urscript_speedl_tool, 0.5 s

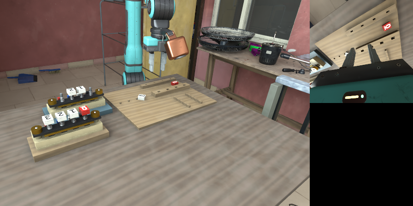R 23 294 858, -1 100 0, 93 1 37, 38. Camera 402, 2 47 88, 100 -5 0

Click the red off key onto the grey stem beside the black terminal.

speedl(in_tool([0.033, 0.160, 0.087, 0.01, 0.00, -0.63]), a=5)
rq_move(167)
